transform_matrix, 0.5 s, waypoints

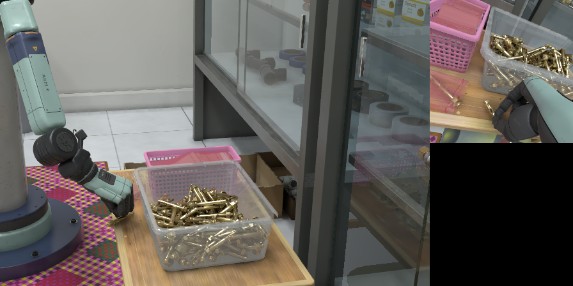R 329 -484 21, 12 23 -96, 96 -28 5, 0, tips 16 40 123, 17 52 124, 6 43 69, -10 41 61, -22 40 56. Camera 228 -1834 706, 22 91 -35, 97 -23 2
matrix: 0.258 0.959 0.121 0.329 0.931 -0.280 0.235 -0.484 0.259 0.052 -0.964 0.021; gripper: 0.000; thumb: 0.016 0.040 0.123; index: 0.017 0.052 0.124; middle: 0.006 0.043 0.069; ring: -0.010 0.041 0.061; little: -0.022 0.040 0.056

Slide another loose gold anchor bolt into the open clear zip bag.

matrix: 0.072 0.994 0.088 0.329 0.966 -0.091 0.241 -0.472 0.247 0.067 -0.967 0.019; thumb: 0.016 0.047 0.121; index: 0.018 0.047 0.122; middle: 0.006 0.044 0.067; ring: -0.010 0.042 0.060; little: -0.022 0.041 0.055
